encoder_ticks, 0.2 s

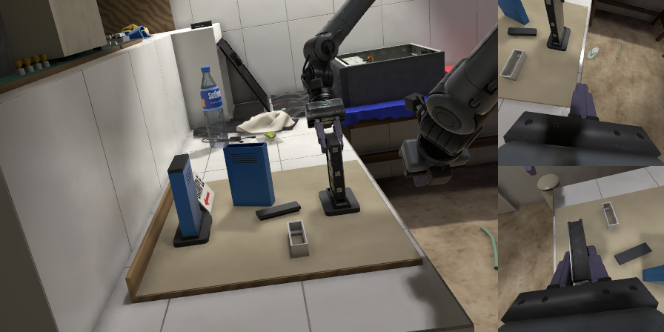R joints 61 62 -100 85 -34 33 -155, 431 -276 165, 1 73 -68, 100 -1 0, 30. L joints 71 42 -125 113 -8 -3 -129, 316 26 179, 0 -73 -69, -100 1 0, 0. Torso joints 391. Base. Camera 578 836 529, 5 -94 -33, -99 0 -16
2737,2748,908,3010,1662,2428,286,30,2859,2531,623,3335,1958,2009,575,0,391,0,0,2048

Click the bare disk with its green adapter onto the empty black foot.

2734,2745,908,3003,1665,2435,285,0,2859,2531,623,3334,1958,2009,575,0,391,0,0,2048
